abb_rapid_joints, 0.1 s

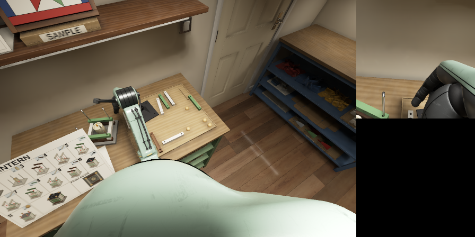R joints -5 17 119 9 -93 28, 644 124 201, 10 41 -91, 98 -18 2, 12, tips 20 34 149, 20 78 150, 8 52 90, -13 49 80. Torso joints 688. Base. Camera 96 -24 806, 52 -18 -83, -33 -95 0
MoveAbsJ [-4.9,17.4,119.2,9.2,-92.7,27.7], vmax, fine, tool0;
g_MoveTo 12.3;
Set_thumb [19.6,34.0,148.6];
Set_index [20.5,78.4,150.4];
Set_middle [8.4,52.4,89.6];
Set_ring [-13.5,48.8,79.5];
Set_torso [688.4];
Set_base [0.0,0.0,0.0];

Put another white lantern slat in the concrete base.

MoveAbsJ [2.4,13.6,121.7,16.4,-93.4,20.6], vmax, fine, tool0;
g_MoveTo 12.4;
Set_thumb [19.4,33.7,148.6];
Set_index [21.1,78.7,149.7];
Set_middle [8.3,52.4,89.7];
Set_ring [-13.5,48.8,79.6];
